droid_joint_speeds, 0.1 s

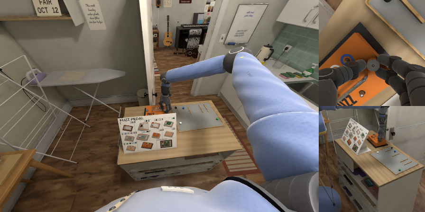R joints 91 26 -119 86 -61 2 -67, 820 -155 81, 0 0 -100, -79 -61 0, 20, tips 0 -23 175, 15 20 177, -15 18 177. Torso joints 874. Base. Camera 138 -15 870, 68 -9 -73, -13 -99 0

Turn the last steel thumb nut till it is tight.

[0.08, -0.01, -0.08, 0.04, 0.04, 0.06, -0.37, 1.00, 0.000, 0.089, -0.043, 0.000, -0.068, -0.030, 0.000, -0.071, -0.034, -0.025, 0.000, 0.000, 0.00]
